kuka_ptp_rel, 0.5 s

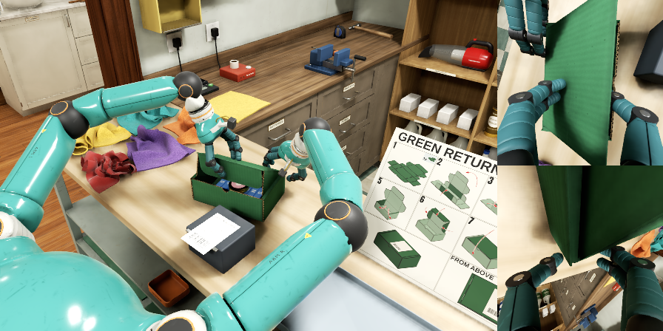R joints 131 56 -86 65 120 -60 -61, 716 -76 917, 29 51 -81, -16 86 49, 50, tips 0 -34 146, 12 34 147, -12 33 147. L joints 139 55 -79 79 112 -78 60, 606 24 975, 17 -35 -92, -99 -7 -15, 56, tips 0 40 146, 12 -29 146, -12 -38 146. Torso joints 299. Base. Camera -128 -489 1555, 71 44 -55, 51 -86 -2

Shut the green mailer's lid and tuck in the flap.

R: PTP_REL {A1 0.03, A2 0.01, A3 -0.01, A4 0.05, A5 -0.02, A6 0.01, A7 0.05}
R: GRIP(50.4)
R: SET_index({index_x 0.0, index_y -1.3, index_z -0.1})
L: PTP_REL {A1 -0.13, A2 2.42, A3 -0.52, A4 6.70, A5 -3.38, A6 3.43, A7 4.05}
L: GRIP(46.6)
L: SET_thumb({thumb_x 0.0, thumb_y -0.7, thumb_z 0.2})
L: SET_index({index_x 0.0, index_y -0.3, index_z -0.2})
L: SET_middle({middle_x 0.0, middle_y 0.0, middle_z 0.1})
